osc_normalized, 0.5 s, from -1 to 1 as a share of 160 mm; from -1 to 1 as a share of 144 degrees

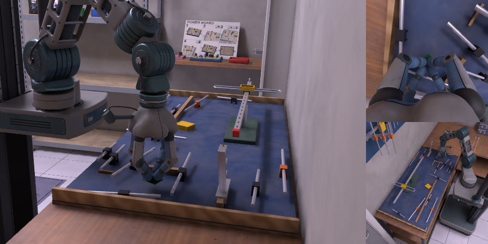R 465 -310 55, 0 0 -100, 37 93 0, 9, tips 0 -14 155, 15 0 155, 0 13 154, -16 0 155. Base. Camera 714 -1145 445, -20 93 -29, 97 22 3

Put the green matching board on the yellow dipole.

[0.195, 0.742, 0.274, 0.000, 0.002, 0.034, 1.00, 0.000, 0.000, 0.000, 0.000, 0.000, 0.000, 0.000, 0.000, 0.000, 0.000, 0.000, 0.000, 0.000, 0.000, 0.000]
